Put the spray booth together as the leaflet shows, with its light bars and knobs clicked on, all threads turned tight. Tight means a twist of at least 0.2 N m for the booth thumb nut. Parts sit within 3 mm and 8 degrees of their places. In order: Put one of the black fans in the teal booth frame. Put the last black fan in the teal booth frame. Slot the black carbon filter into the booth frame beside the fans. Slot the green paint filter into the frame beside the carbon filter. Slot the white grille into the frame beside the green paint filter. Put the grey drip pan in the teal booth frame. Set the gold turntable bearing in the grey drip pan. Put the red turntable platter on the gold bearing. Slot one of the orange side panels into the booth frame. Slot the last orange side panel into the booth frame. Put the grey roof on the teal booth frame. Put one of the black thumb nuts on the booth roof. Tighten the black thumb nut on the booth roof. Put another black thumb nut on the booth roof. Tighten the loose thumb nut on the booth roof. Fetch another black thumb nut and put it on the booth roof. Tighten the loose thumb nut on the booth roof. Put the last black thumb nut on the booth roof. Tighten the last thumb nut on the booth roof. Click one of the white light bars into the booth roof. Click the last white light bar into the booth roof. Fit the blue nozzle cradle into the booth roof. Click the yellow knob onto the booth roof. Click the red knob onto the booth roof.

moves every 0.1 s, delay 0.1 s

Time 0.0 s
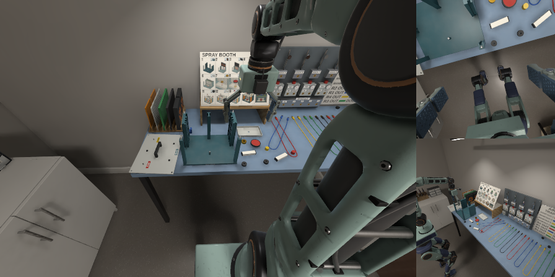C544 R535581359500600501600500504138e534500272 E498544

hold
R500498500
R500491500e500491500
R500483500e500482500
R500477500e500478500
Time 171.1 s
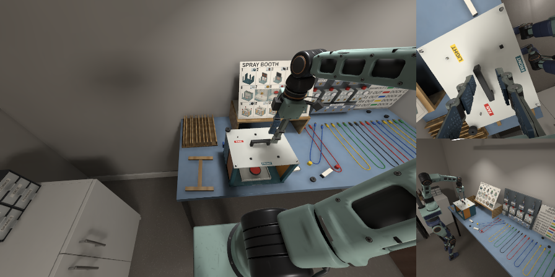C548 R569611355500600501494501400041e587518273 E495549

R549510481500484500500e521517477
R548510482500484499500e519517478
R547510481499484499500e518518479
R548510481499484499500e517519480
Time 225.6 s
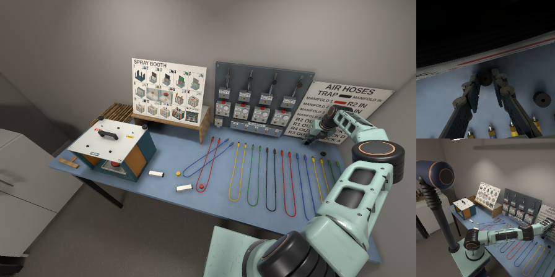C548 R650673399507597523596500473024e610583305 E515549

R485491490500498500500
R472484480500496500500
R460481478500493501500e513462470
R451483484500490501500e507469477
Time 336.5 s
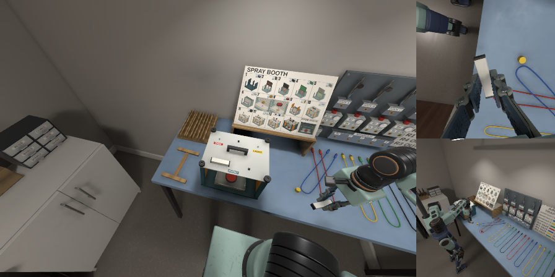C548 R608639298501600501482499598019e621578211 E515549

R478452495499502501500e495471502
R473457504499504501500e499470513
R467473520499506501500
R462488533499508501500
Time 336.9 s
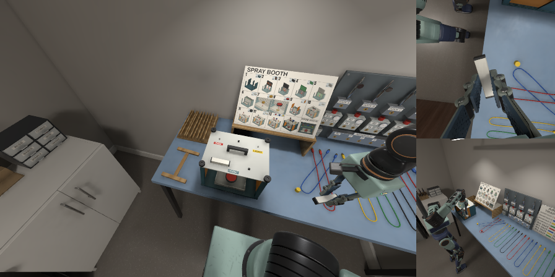C548 R597620297501600501486500599019e619565211 E515549

R458496537500510501500
R455497535501511501500e502474551
R452497530501511501500e498475550
R450497527501510501500e493474549
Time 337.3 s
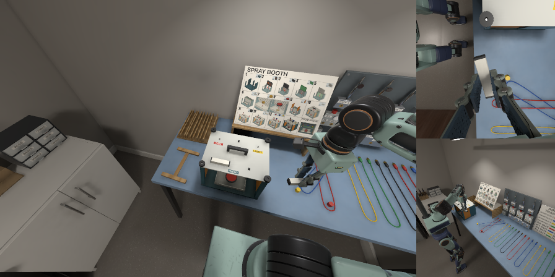C548 R578618312501600499501501600019e621551233 E515549

R449497526501510501500e488473549
R448497524501510501500e483474549
R448497523501511502500e478475548
R450499522501510501500e476477545
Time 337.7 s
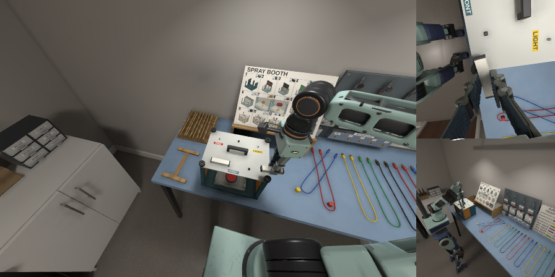C548 R556616322501600499516500599019e615539255 E515549

R462508517501507501500
R476517511501505501500
R489513505
hold
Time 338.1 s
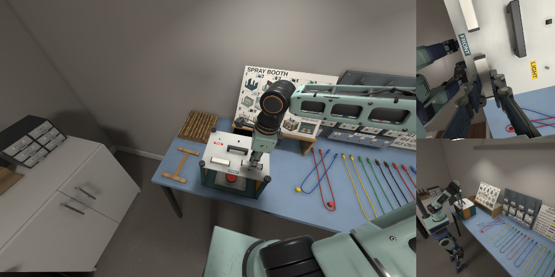C548 R542621328501600500526500597019e606531272 E515549

R500500500500500501500
hold
hold
R500505500500500501500
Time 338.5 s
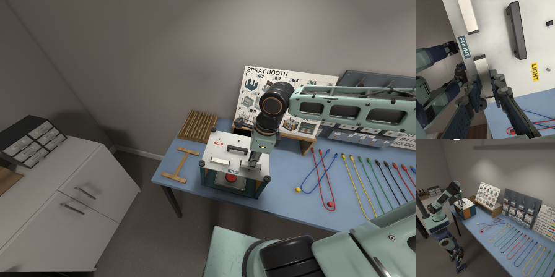C548 R541621329500600500526500597019e606532272 E515549

R500509500
R501509500501499501500
R500507500
R500506500
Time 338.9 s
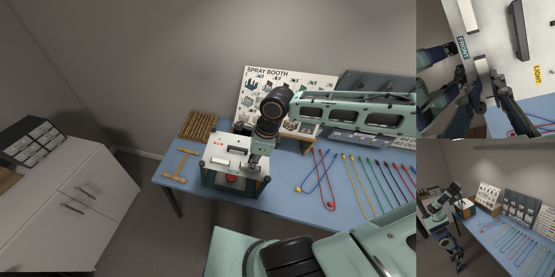C548 R541624328499600501525500597019e607533272 E515549

R500507500
R500506500
R500504500
R500502500
